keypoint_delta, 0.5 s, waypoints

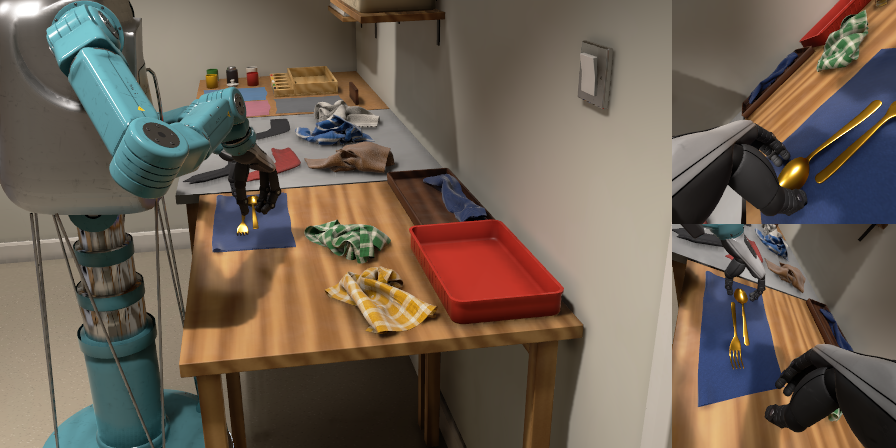R -180 505 1388, -13 98 -14, 66 19 73, 26, tips 15 27 125, 21 67 126, 4 67 125. L -215 581 1670, 4 100 0, -99 4 -12, 46, tips 15 -16 124, 21 -77 126, 4 -78 126. Base. Camera 603, -1 37 93, 100 3 0

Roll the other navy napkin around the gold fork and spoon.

R500500500497499497503501503t500499500i500500500m500500500 L499470503497501502498502497t500500500i500500500m500500500 B500500500
